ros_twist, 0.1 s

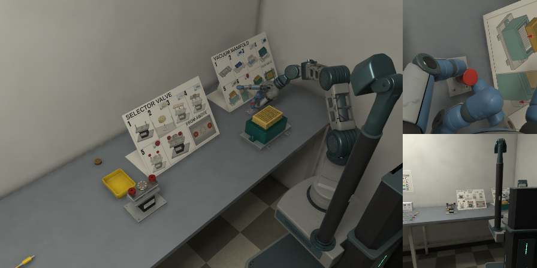R 665 -137 48, 41 49 -77, 77 -64 0, 17, tips 0 -20 158, 126 0 136, 0 16 158, 23 0 98. Base. Camera -357 909 1131, 61 -43 -67, -57 -82 1

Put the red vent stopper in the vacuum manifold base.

twist: {linear: {x: -0.065, y: -0.033, z: 0.121}, angular: {x: 0.00, y: 0.00, z: 0.17}}
gripper: {position: 0.002}
thumb: {thumb_x: 0.000, thumb_y: 0.000, thumb_z: 0.000}
index: {index_x: 0.000, index_y: 0.000, index_z: 0.000}
middle: {middle_x: 0.000, middle_y: 0.000, middle_z: 0.000}
ring: {ring_x: 0.000, ring_y: 0.000, ring_z: 0.000}
cmd_vel: {linear: {x: 0.000, y: 0.000}, angular: {z: 0.00}}
